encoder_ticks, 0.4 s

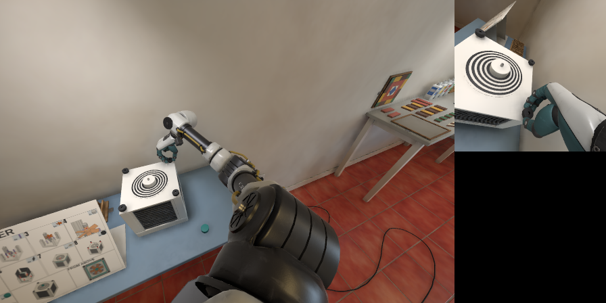R joints 29 43 74 62 -78 -39, 520 -480 225, 0 0 -100, 87 49 0, 16, tips 13 31 124, 24 61 125, 6 62 125, -10 41 57, -21 41 52. Torso joints 446. Base. Head -64 42. Camera 29 -81 795, 33 -66 -67, -90 -44 0
2375,2539,2895,2756,1157,1599,16,13,31,124,24,61,125,6,62,125,-10,41,57,-21,41,52,446,0,0,2048,1321,2526

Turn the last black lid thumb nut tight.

2277,2528,3031,2564,1244,1978,1,19,57,113,21,46,119,6,49,119,-10,42,56,-21,41,52,446,0,0,2048,1323,2526
